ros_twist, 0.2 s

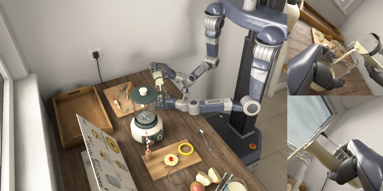R 539 -172 162, 88 -45 -15, 16 -2 99, 30, tips 16 21 123, 22 66 124, 4 67 125, -12 72 121, -27 82 110. L 541 -89 64, -5 -99 -14, -100 6 -1, 57, tips 16 -11 124, 21 -84 125, 5 -83 125, -13 -87 122, -27 -96 107. Base. Camera 1087 993 1067, -29 -71 -64, -90 43 -7

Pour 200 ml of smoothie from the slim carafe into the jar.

right_twist: {linear: {x: 0.001, y: -0.001, z: 0.003}, angular: {x: -0.02, y: 0.01, z: -0.01}}
right_gripper: {position: 0.015}
right_thumb: {thumb_x: 0.000, thumb_y: 0.000, thumb_z: 0.000}
right_index: {index_x: 0.000, index_y: 0.000, index_z: 0.000}
right_middle: {middle_x: 0.000, middle_y: 0.000, middle_z: 0.000}
right_ring: {ring_x: 0.000, ring_y: 0.000, ring_z: 0.000}
right_little: {little_x: 0.000, little_y: 0.000, little_z: 0.000}
left_twist: {linear: {x: 0.000, y: 0.000, z: 0.000}, angular: {x: 0.00, y: 0.00, z: 0.00}}
left_gripper: {position: 0.043}
left_thumb: {thumb_x: 0.000, thumb_y: 0.000, thumb_z: 0.000}
left_index: {index_x: 0.000, index_y: 0.000, index_z: 0.000}
left_middle: {middle_x: 0.000, middle_y: 0.000, middle_z: 0.000}
left_ring: {ring_x: 0.000, ring_y: 0.000, ring_z: 0.000}
left_little: {little_x: 0.000, little_y: 0.000, little_z: 0.000}
cmd_vel: {linear: {x: 0.000, y: 0.000}, angular: {z: 0.00}}
